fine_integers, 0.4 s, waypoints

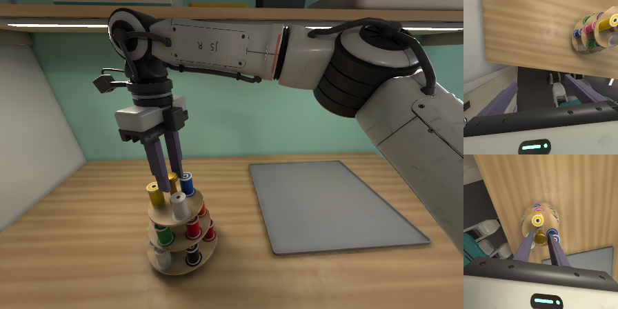R 488 -9 233, 0 0 -100, 79 -61 0, 39. L 370 269 297, 0 0 -100, 0 -100 0, 128. Base. Head -20 30. Camera 155 -31 472, 81 -29 -50, -34 -94 0
48822,-921,23347,28169,13866,-6,3860,36999,26936,29668,31410,18,-1,12800,0,0,0,-3460,5231

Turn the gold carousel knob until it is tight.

48819,-920,23363,20254,23992,25,3860,36990,26936,29681,31408,19,-2,12800,0,1,3,-3441,5245
